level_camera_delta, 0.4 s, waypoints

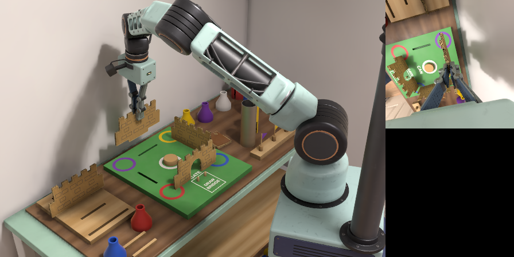R -178 807 1363, -6 100 5, -75 -8 66, 5. Base. Camera 986, -1 54 84, 100 2 0

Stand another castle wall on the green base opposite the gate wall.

R525550520501500500498
